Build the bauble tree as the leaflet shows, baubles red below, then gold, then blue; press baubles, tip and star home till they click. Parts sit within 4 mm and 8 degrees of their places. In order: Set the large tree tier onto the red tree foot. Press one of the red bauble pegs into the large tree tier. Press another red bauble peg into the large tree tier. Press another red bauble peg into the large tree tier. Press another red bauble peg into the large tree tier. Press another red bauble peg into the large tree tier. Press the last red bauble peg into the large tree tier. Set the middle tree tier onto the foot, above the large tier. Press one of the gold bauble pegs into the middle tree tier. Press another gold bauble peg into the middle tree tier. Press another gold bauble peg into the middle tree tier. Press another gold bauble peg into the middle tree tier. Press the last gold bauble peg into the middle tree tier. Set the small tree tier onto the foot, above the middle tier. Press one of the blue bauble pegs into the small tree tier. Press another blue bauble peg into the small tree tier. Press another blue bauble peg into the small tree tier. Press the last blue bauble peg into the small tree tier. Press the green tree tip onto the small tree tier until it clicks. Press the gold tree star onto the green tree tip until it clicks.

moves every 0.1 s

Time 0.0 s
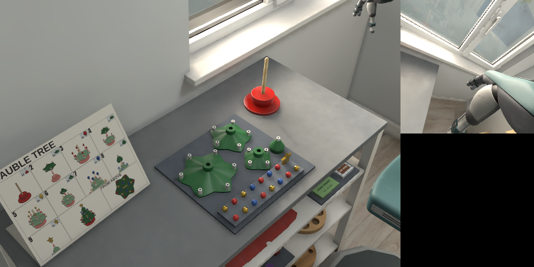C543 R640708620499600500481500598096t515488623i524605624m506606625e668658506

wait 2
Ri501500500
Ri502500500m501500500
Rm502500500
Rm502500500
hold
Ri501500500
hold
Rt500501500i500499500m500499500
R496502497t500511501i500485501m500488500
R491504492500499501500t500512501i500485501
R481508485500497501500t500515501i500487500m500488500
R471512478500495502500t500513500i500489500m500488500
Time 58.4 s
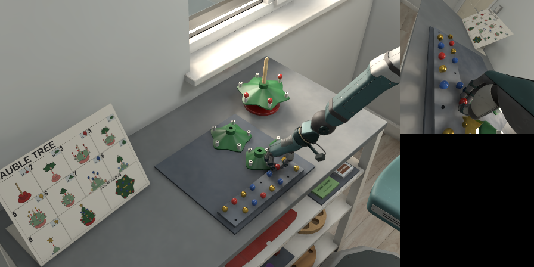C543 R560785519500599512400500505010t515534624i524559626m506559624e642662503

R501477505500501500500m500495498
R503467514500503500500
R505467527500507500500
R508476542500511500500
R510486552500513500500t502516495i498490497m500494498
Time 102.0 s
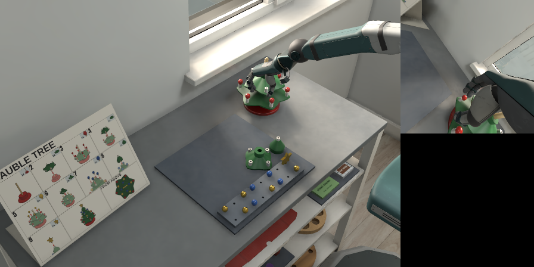C543 R549754580501600505415498553046t515516624i524577625m507578626e640665518

R487511444501488499500
R487511444501487499500
R488511444500487499500
R488511443500487499500
R488511443501487500500
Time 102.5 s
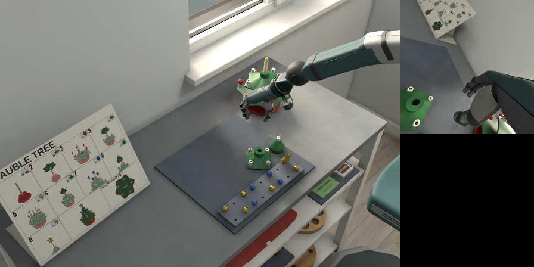C543 R543761550502600508405499530046t515516624i524577625m507578626e640664510

R488511443501487500500
R488511443500487499500
R488511442500487499500
R488511442501486500500
R488511443501486500500
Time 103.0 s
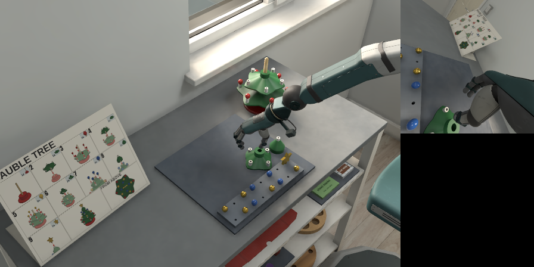C543 R536766522500599510400500506046t515516624i524577625m507578626e637664504

R489511443501487500500
R488511443501487500500
R489511445501488500500
R491512450500489500500
R494513465500493500500
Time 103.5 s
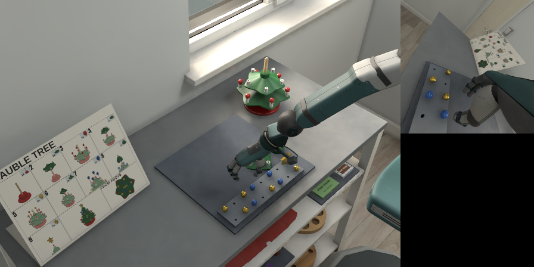C543 R531772495498599512401500484046t515516624i524577625m507578626e630667497

R497515481500496500500
R498510492
hold
R500500498
hold
